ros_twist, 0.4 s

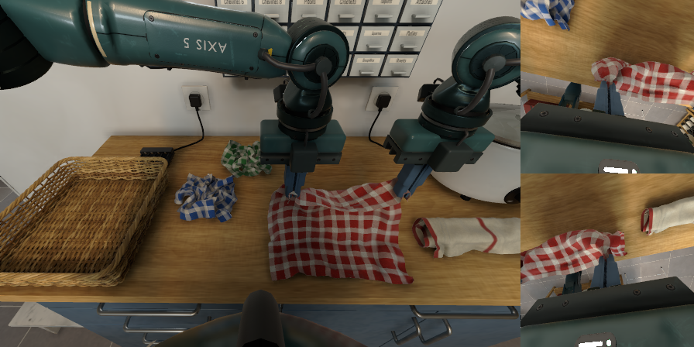R 376 -246 1088, 1 0 -100, 0 -100 0, 2. L 376 -55 1087, 1 0 -100, 1 -100 0, 2. Base. Head 0 42. Camera 113 0 1359, 74 0 -67, 0 -100 0

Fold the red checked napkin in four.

right_twist: {linear: {x: 0.073, y: 0.000, z: -0.059}, angular: {x: 0.00, y: 0.00, z: 0.00}}
right_gripper: {position: 0.000}
left_twist: {linear: {x: 0.073, y: 0.000, z: -0.059}, angular: {x: 0.00, y: 0.00, z: 0.00}}
left_gripper: {position: 0.000}
cmd_vel: {linear: {x: 0.000, y: 0.000}, angular: {z: 0.000}}
head: {pan: 0.00, tilt: 0.00}
